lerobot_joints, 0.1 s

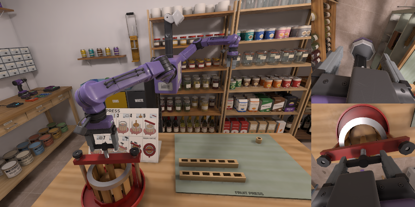R joints 149 65 -120 55 87 -99 162, -57 -808 267, 0 0 -100, 97 25 0, 79. L joints 131 39 59 86 -24 -110 87, 540 217 370, 1 0 -100, 22 -98 1, 94. Torso joints 836. Base. Camera 271 -1178 625, -27 88 -40, 96 26 -7
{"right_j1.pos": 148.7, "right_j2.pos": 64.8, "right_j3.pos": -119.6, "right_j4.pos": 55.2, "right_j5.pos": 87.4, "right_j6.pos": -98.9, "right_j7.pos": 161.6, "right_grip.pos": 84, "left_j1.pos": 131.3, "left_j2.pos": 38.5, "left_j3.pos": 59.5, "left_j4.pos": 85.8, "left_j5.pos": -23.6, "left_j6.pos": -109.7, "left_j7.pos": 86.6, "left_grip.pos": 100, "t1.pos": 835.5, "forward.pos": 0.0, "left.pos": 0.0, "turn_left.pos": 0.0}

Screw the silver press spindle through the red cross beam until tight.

{"right_j1.pos": 148.7, "right_j2.pos": 65.2, "right_j3.pos": -119.4, "right_j4.pos": 54.7, "right_j5.pos": 87.4, "right_j6.pos": -98.7, "right_j7.pos": 161.9, "right_grip.pos": 74, "left_j1.pos": 131.4, "left_j2.pos": 38.3, "left_j3.pos": 59.5, "left_j4.pos": 85.7, "left_j5.pos": -23.6, "left_j6.pos": -109.7, "left_j7.pos": 86.8, "left_grip.pos": 100, "t1.pos": 835.3, "forward.pos": 0.2, "left.pos": 0.0, "turn_left.pos": 0.0}
